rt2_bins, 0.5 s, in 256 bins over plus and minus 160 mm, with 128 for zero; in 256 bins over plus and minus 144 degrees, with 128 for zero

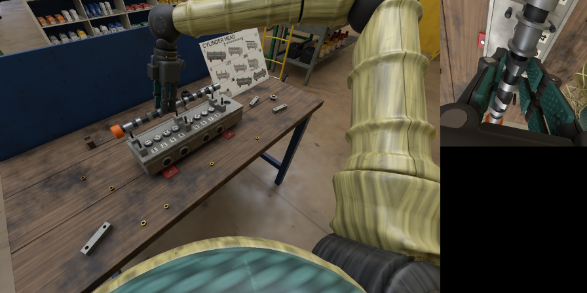R 677 -62 214, -9 24 -97, -94 -34 0, 28. Base. Camera 123 -32 571, 63 -26 -73, -38 -92 0

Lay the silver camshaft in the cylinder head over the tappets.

0 126 126 97 128 128 128 214 128 128 128
